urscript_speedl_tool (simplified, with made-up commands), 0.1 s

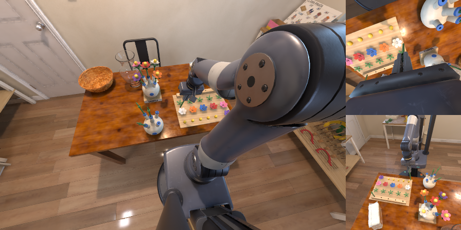R 69 505 402, -18 97 14, -97 -15 -19, 5. Base. Head -8 60. Camera 745, 0 86 50, 100 0 0

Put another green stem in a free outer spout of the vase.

speedl(in_tool([0.151, 0.199, -0.042, -0.09, -0.13, 0.02]), a=5)
rq_move(255)
set_base([0.000, 0.000, 0.00])
set_head([0.00, 0.00])
